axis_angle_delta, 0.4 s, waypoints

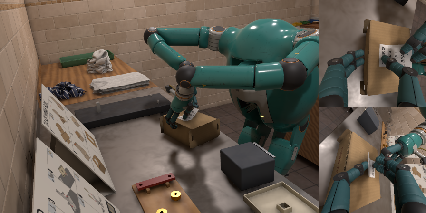R 448 -15 114, 56 72 -41, 59 0 81, 16, tips 0 -18 145, 12 15 147, -12 15 147. L 525 3 87, -19 -49 -85, -98 2 21, 40, tips 0 29 145, 12 -28 146, -12 -28 147. Base. Camera 1151 813 542, -52 -77 -36, -81 59 -10

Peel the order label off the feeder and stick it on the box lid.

right position: 0.3 0.0 -0.4; rotation: 0.00 1.00 0.01 12.6; gripper: 1.4; thumb: 0.0 0.1 -0.1; index: 0.0 0.0 0.0; middle: 0.0 0.0 0.0
left position: 0.0 0.0 -0.6; rotation: 0.74 -0.68 -0.01 0.4; gripper: 4.0; thumb: 0.0 0.1 0.1; index: 0.0 0.0 0.0; middle: 0.0 0.1 0.0
base: 0.0 0.0 0.0
